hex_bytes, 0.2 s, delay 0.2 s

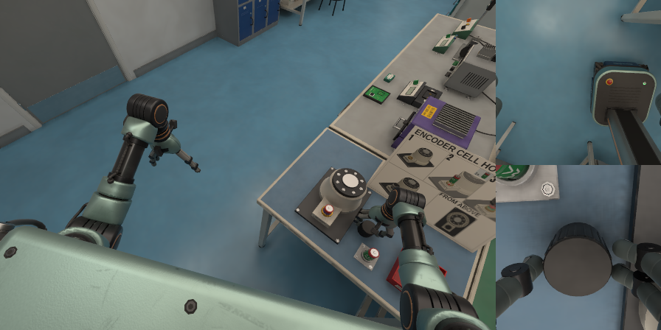R 456 825 266, 0 100 -1, -74 0 67, 57, tips 0 -38 145, 12 36 147, -12 35 146. L -239 604 404, 0 100 0, 97 0 -24, 126, tips 0 75 145, 12 -74 147, -12 -74 147. Base. Camera 1664, 0 83 55, 100 0 0

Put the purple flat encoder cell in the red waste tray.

7F68087428008008008BA800800800800800800800800800800800800800800800000800800800800800800800800800800800800
